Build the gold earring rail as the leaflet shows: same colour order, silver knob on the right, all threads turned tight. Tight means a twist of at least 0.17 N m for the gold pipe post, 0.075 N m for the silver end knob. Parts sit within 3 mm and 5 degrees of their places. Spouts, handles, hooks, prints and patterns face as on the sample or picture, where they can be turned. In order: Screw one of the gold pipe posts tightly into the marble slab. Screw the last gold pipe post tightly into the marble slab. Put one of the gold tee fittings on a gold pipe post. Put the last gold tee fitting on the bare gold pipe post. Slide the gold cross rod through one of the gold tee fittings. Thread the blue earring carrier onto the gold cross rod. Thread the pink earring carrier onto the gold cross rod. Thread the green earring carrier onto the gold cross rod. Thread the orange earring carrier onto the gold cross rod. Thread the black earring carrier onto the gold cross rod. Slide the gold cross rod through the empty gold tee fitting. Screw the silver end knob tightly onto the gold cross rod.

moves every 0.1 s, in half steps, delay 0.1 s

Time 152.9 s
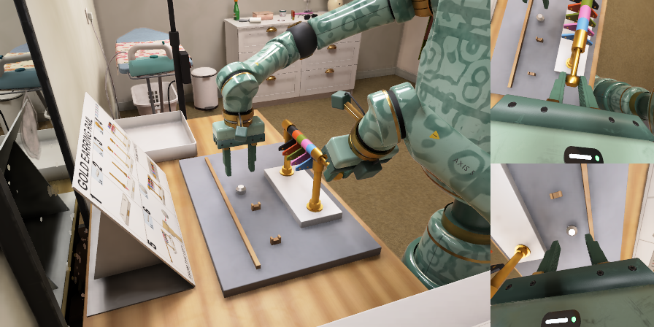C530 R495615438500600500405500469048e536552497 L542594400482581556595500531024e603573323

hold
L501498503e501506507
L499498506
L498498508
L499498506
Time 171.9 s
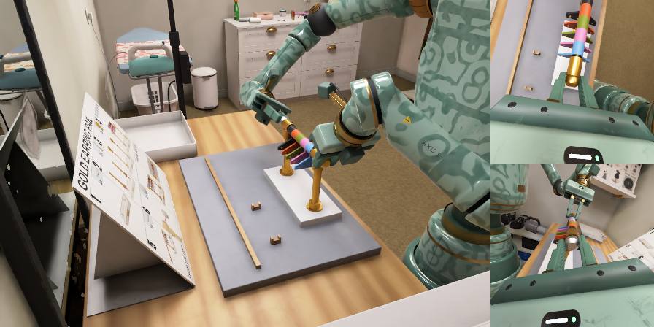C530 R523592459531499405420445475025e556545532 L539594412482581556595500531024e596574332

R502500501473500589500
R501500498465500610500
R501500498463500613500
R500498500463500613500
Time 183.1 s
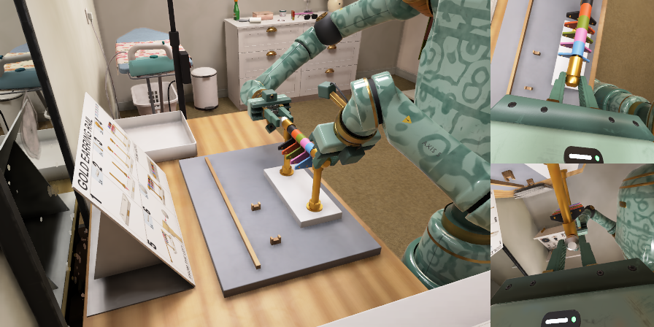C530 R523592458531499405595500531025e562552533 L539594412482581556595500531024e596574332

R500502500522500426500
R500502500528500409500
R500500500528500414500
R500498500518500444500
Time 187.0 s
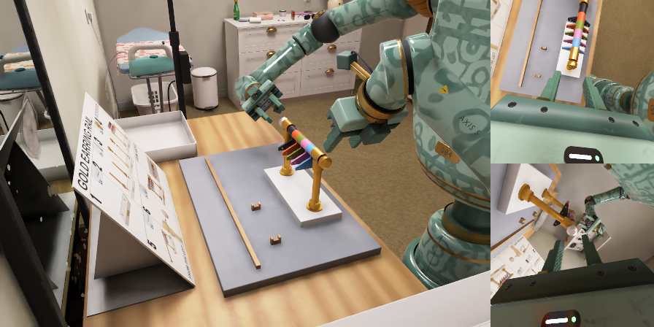C530 R518592472530499405573435524036e560550532 L543578400482581556595500531042e596564319

hold
hold
hold
hold
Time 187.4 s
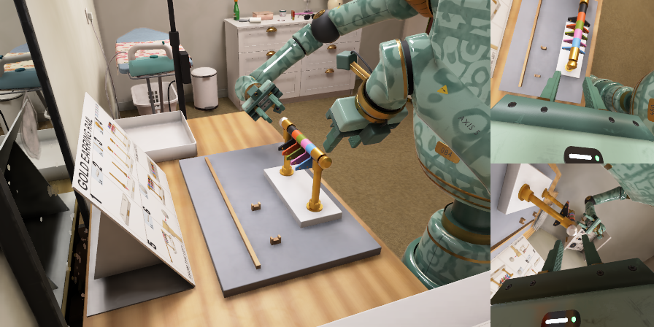C530 R518592472530499405573435524036e560550532 L543578400482581556595500531042e596564319

hold
hold
hold
hold
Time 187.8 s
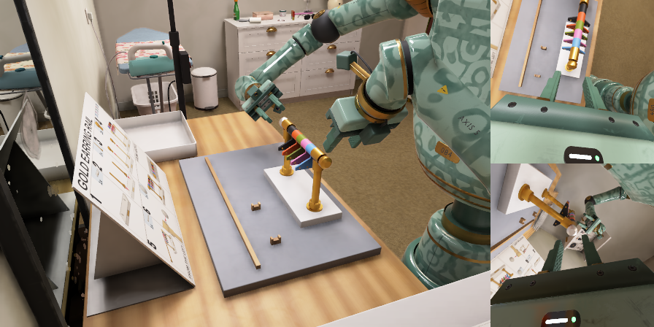C530 R518592472530499405573435524036e560550532 L543578400482581556595500531042e596564319

done
